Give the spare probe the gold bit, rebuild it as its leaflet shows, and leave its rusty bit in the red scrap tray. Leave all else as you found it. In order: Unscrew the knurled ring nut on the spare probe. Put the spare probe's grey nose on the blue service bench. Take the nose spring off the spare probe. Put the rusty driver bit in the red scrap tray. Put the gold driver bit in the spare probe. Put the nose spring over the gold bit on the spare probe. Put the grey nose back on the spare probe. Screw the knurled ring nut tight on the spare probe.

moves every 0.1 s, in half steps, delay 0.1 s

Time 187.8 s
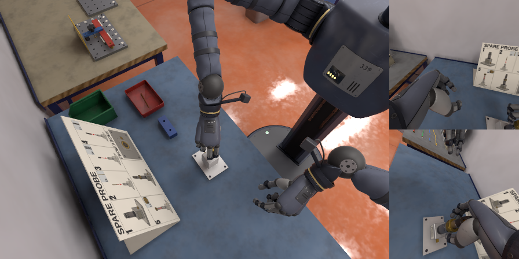C562 R511690335499600501500501400037t515521624i524573625m506573626r490540566l478539559e503601428 L541667290445579526543500590013t515473624i515433626m507457574r490460566l479461560e646635255

R498502501500454500500
R500502500500448500500
R500500500500438500500
R500498500499430498500
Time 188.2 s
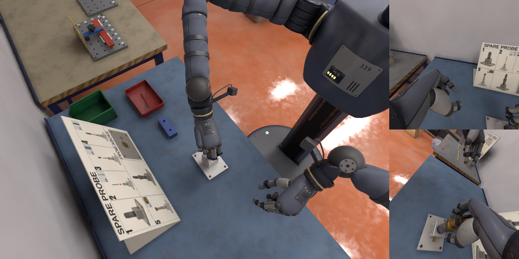C562 R511690335499600501536501407037t515521624i524573625m506573626r490540566l478539559e500611430 L541667290445579526543500590013t515473624i515433626m507457574r490460566l479461560e646635255

R500500500499418498500
R500502500500402500500e495534435
R502500499500392500500
R501498497500390500500e505518403
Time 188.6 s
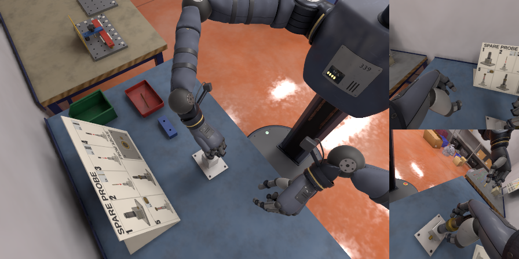C562 R511690336500600500579500439037t515521624i524573625m506573626r490540566l478539559e499622423 L541667290445579526543500590013t515473624i515433626m507457574r490460566l479461560e646635255

R501500497501388502500e513508395
R500500500501388502500
R500500500501388502500e524498401
R500502500501388502500
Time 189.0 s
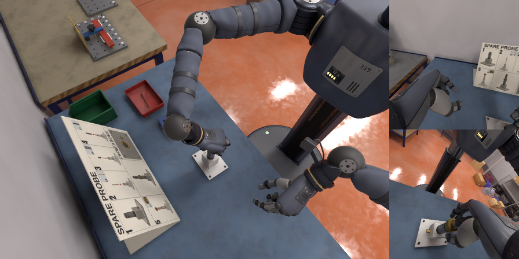C562 R511690335501600499596499527037t515521624i524573625m506573626r490540566l478539559e501625402 L541667290445579526543500590013t515473624i515433626m507457574r490460566l479461560e646635255

R500500500502388504500e528486426
R498500501502390504500
R497498499502414504500
R498500501502456504500
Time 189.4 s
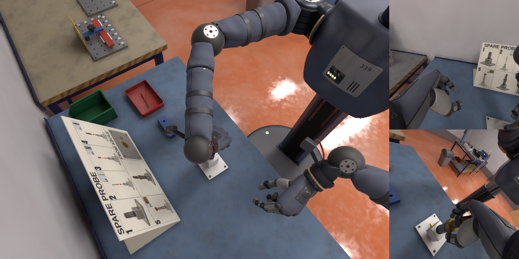C562 R511690335501600500548500588037t515521624i524573625m506573626r490540566l478539559e506623387 L541668290445579526543500590013t515473624i515433626m507457574r490460566l479461560e646635255

hold
hold
hold
hold
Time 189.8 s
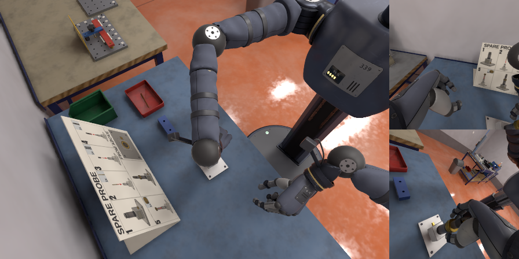C562 R511690336500600500537500593037t515521624i524573625m506573626r490540566l478539559e507623385 L541667290445579526543500590013t515473624i515433626m507457574r490460566l479461560e646635255

Rt500504500i500496500m500496500
Rt500508499i499497500m500496499
R500500500t500503500i500497500m500496500
Rt500502500i500499500m500498500
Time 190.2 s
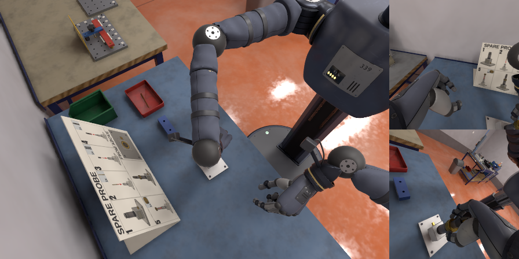C562 R511690335500600500538500593030t515525624i524570625m506569625r490540566l478539559e507623385 L541667290445579526543500590013t515473624i515433626m507457574r490460566l479461560e646635255

Rt501517495i499492498m500492497r500500498l501501499
Rt503530489i498485496m500486494r500500497l501501497
R500500500t502525492i499489497m500489496
R500498500500508500500t502525491i499488496m499488495r500500497l501500497
R501498502500546500500t502523492i498489497m499489496r500500497e493502516
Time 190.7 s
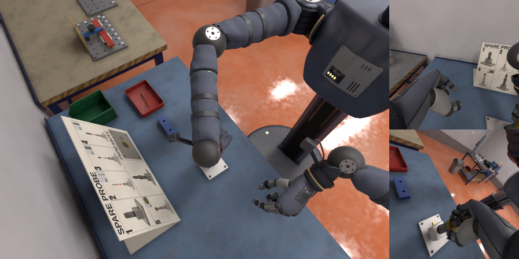C562 R511690335500600500538500592024t515527624i524567625m506567625r490540563l479540556e507623385 L541668290445579526543500590013t515473624i515433626m507457574r490460566l479461560e646635255

R501500502498586501500t502521493i498490497m500490496l500500498
R501500502498606501500r500500497l500500498e477508555
R501498502499612498500t502522492l500500498
R500498500499612498500t502522493r500501497l500501498e474504584
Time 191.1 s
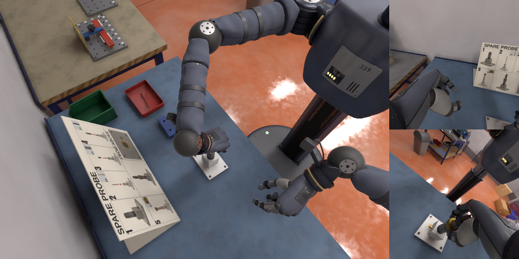C562 R511690335499600500585501552024t515527624i524567625m506567624r491540560l479540554e504624391 L541668290445579527543500590013t515473624i515433626m507457574r490460566l479461560e646635255

R500500500499610498500
R501498502498610501500e481488601
R502498499498612501500t503520494i498491498m499491497r499501499l500501499
R502500499498612501500e494482602
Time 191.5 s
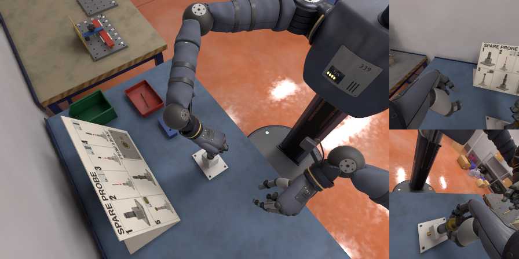C562 R511690335499600501598501482024t514527624i524567625m506567624r491541557l479541552e499624410 L541667290445579527543500590013t515473624i515433626m507457574r490460566l479461560e646635255

R500498500498608501500
R500498500497594499500r500501499e506462567
R499500498497580499500
R501500497500572500500t502518494m500492497r500501499
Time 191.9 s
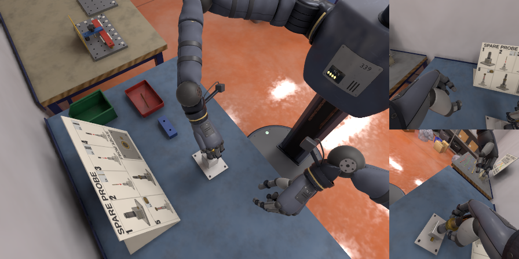C562 R511690336500600500552500414025t515527624i523567625m506567625r490542556l478541551e499619428 L541668290445579526543500590013t515473624i515433626m507457574r490460566l479461560e646635255

R501500497500562500500i499491497
R499500498500554500500
R500500500500550500500t502520494e509460490
R502500499500548500500t502522493i499490497m500491497e503490501
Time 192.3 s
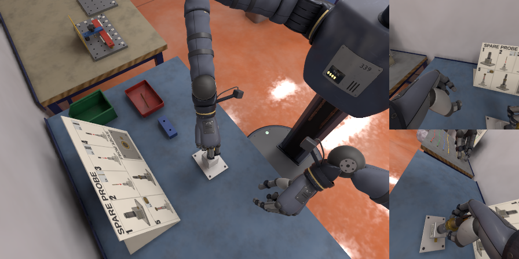C562 R511691336500600500510500400025t515527624i524567625m506567624r490543556l478541551e501608430 L541667290445579526543500590013t515473624i515433626m507457574r490460566l479461560e646635255

R502500499500552500500t502524492m500490496e494530511
R500500500500564500500t504525492i498488497m500488496e489560511
R499500498500574500500e488572498
R499498498500586500500e489564479
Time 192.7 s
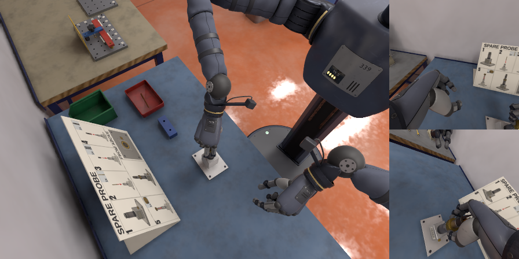C562 R511691336500600500468500405024t514528624i524566625m506567625r490543556l478541551e500612432 L541667290445579526543500590013t515473624i515433626m507457574r490460566l479461560e646635255

R497500499500598500500t504523493i499489497m500489496
R497500499501608502500t504521493i499490497m500490496
R499500498501612502500t503520494m500491497e502510393
R499500498501614502500t503518495i498492498m500492498e509498386
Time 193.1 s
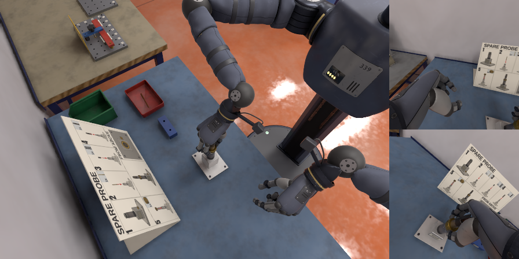C562 R511691335500600499413500451024t515527624i524566625m506567625r490543556l478541551e499621422 L541667290445579526543500590013t515473624i515433626m507457574r490460566l479461560e646635255

R497500499502614499500
R500500500502612499500t503517495e521500403
R500500500504612498500i499494498m500493497e531464403
R500500500504612498500t504516496e538444409
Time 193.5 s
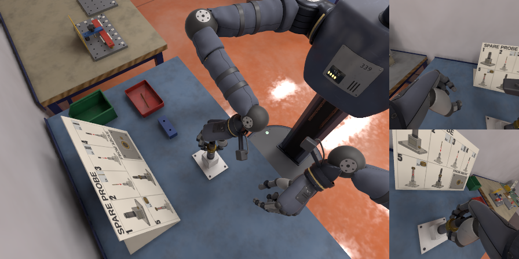C562 R511691335500600498405501530025t514527624i524566625m506567625r490543556l478541551e501622400 L541667290445579526543500590013t515473624i515433626m507457574r490460566l479461560e646635255

R500500500504614498500t504517495i499493498e538454424
R500500500502592499500t502509498i499496499m500496499e530468447
R500498500502548499500t500501500i500499500m500499500
R501498502502516499500t500498500i500501500m500501500
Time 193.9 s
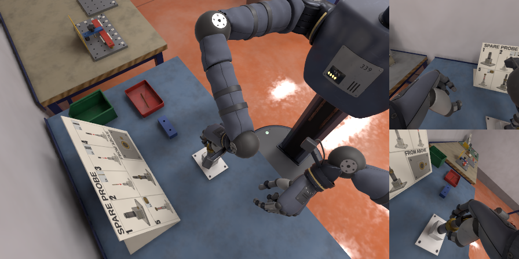C562 R511691335499600499444500583025t514527624i524567625m506567625r490543556l478541551e509612385 L542667290445579526543500590013t515473624i515433626m507457574r490460566l479461560e646635255

Rt500497500i500502500m500502500
Rt501497500i500504500m500503500
Rt501497500m500503500
Rm500503500r500499502l500499502
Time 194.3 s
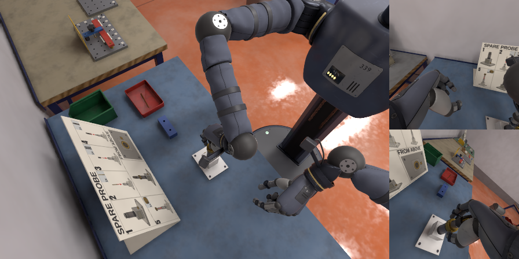C562 R511690335499600500450499587032t514523624i524570625m506570625r490543556l478541551e509612384 L541667290445579526543500590013t515473624i515433626m507457574r490460566l479461560e646635255

R500500500i500502500r500500504
R500500500499478498500r500499504l500498505
R500500500499436498500t501500500r500498507e495476519
R501500502500404500500m501501500
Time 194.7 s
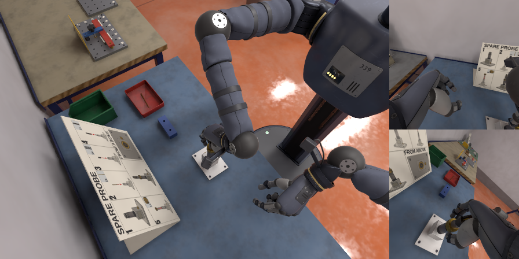C562 R511691335500600500440500580036t514521624i524572625m506572625r490542560l478540555e509612384 L541667290445579527543500590013t515473624i515433626m507457574r490460566l479461560e646635255

R501498502500392500500r500499504l501500502e487466548
R501500502500390500500r500500502
R500500500500390500500l501500502e481474575
R500500500500390500500l500500502
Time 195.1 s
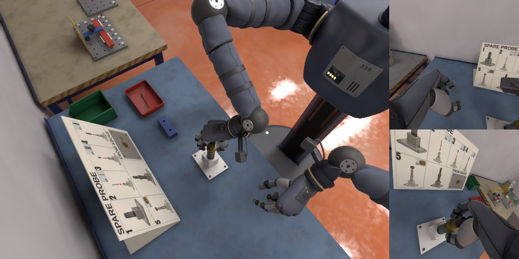C562 R511691335500600500401500512037t515521624i524572625m507573625r490540565l479539558e506605394 L541667290445579527543500590013t515473624i515433626m507457574r490460566l479461560e646635255

R501498502500390500500e473508608
R501498502497390499500e473532624
R499500503497390499500
R498500501498398501500
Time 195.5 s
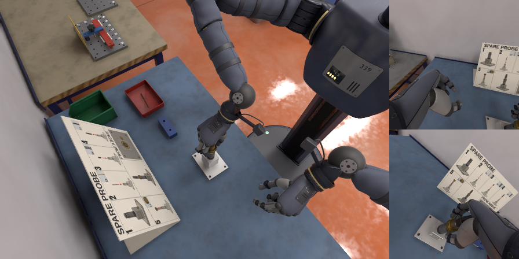C562 R511690335500600501418501443037t515521624i524572625m507573625r490540566l478539559e501606415 L541667290445579527543500590013t515473624i515433626m507457574r490460566l479461560e646635255

R498500501500414500500
R499500498499426498500
R499500498499434498500
R496498500499444498500
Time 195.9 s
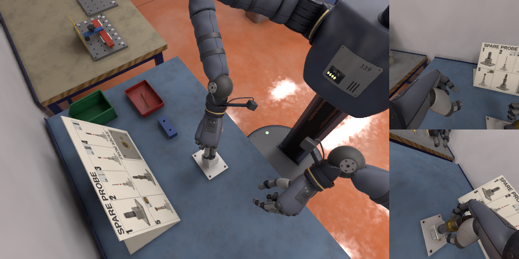C562 R512691335500600501478501402037t515521624i524572625m507573625r490540566l478539559e502605428 L541667290445579526543500590013t515473624i515433626m507457574r490460566l479461560e646635255

R496498500500454500500e501496502
R497500499498456501500e491536515
R498502501500456500500
R498500501500452500500
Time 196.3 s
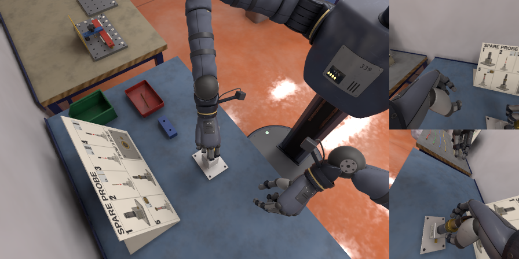C562 R511691335500600500509500400037t515521624i524572625m507573625r490540566l478539559e502605429 L541667290445579526543500590013t515473624i515433626m507457574r490460566l479461560e646635255

R500500500500442500500
R502500499500432500500
R500500500500424500500
R500500500500410500500e494534444
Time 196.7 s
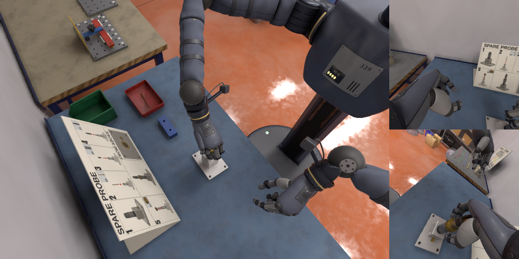C562 R511690335499600500555501416037t515521624i524572625m507573625r490540566l478539559e499617429 L541667290445579526543500590013t515473624i515433626m507457574r490460566l479461560e646635255

R500500500500396500500
R501500497500390500500e503522406
R501500497500388500500
R502500499500388500500e517504394
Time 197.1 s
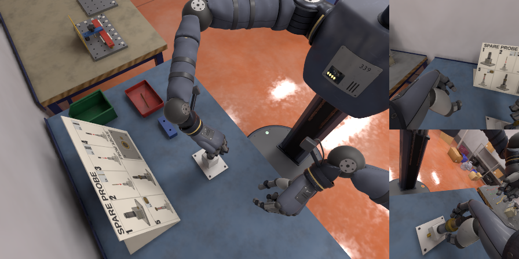C562 R511690335500600499597500477037t515521624i524572625m507573625r490540566l478539559e499624415 L541667290445579526543500590013t515473624i515433626m507457574r490460566l479461560e646635255

R500502500503388501500
R498500501502388504500
R500500500502388504500e528494420
R500500500502388504500
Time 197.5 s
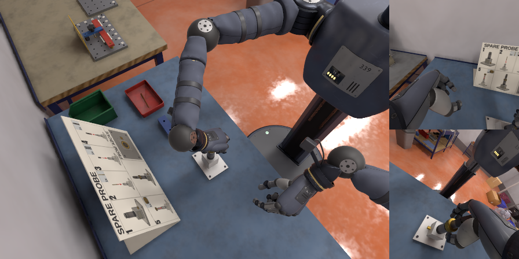C562 R511691335501600499582500557037t515521624i524572625m507573625r490540566l478539559e503625395 L541667290445579526543500590013t515473624i515433626m507457574r490460566l479461560e646635255

R498500501502400504500e522482452
R498500501502440504500
R497498499502478504500
hold
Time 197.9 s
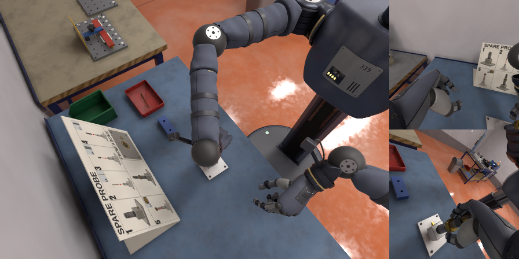C562 R511690335500600500538500592037t515521624i524572625m507573625r490540566l478539559e507623385 L541667290445579526543500590013t515473624i515433626m507457574r490460566l479461560e646635255

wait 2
Rm500499500
Rt500501500
Rt501511498i499495499m499494498r500500499l500500499
Rt500503500i500497500m500496500r500500501l501500500
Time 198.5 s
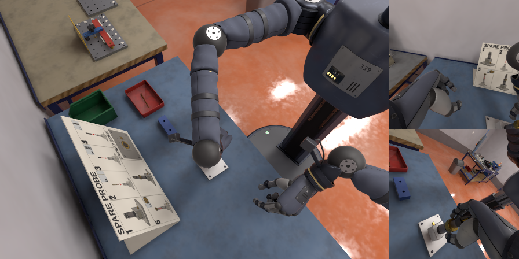C562 R511690335500600500538500593035t515522624i524572625m507572625r490540566l478539559e508622385 L541667290445579526543500590013t515473624i515433626m507457574r490460566l479461560e646635255

Rt500509499i500496500m500495499r500500499
R501500502t501519495i499492499m500492498r500500497l500501498
Rt502523493i499490498m499490496l500500497
Rt504533486i498485495m499485493r500500497
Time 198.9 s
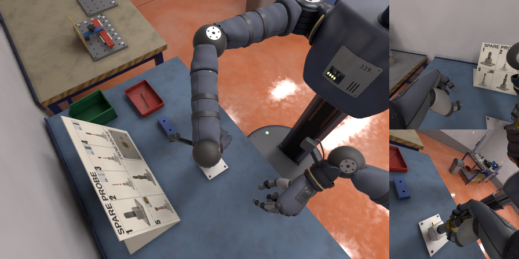C562 R511690335500600500538500593026t515527624i523568625m506568625r490540565l479539559e507622385 L541667290445579526543500590013t515473624i515433626m507457574r490460566l479461560e646635255

Rt503532487m499486494r500500497l501501498
R501500502500528500500t503533486i498483495m500484494l501501498
R501500502498574501500t503532487i498484495r500500497l501501498e486508529
R501500502497602499500t503531488i498485496m500485495r500500497l500500498
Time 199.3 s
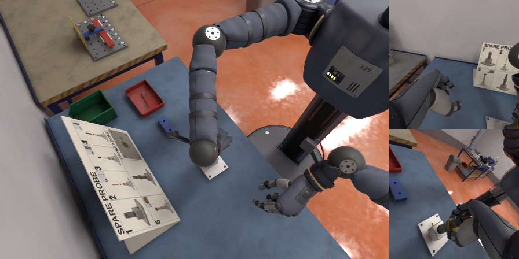C562 R511691335499600500551500586024t515528623i524567625m506567624r490540561l479540555e507623385 L541667290445579527543500590013t515473624i515433626m507457574r490460566l479461560e646635255

R501500502499610498500t503527490i498487496m500487495l500500498e475510564 Le500502500
R501500502499612498500t503524492i498489497m500489496r500501498l500500498
R503500501500612500500t502520494i499491498m500491497r500501498l500501498e474502590
R503500501500612500500t502518495i499493498m500492497
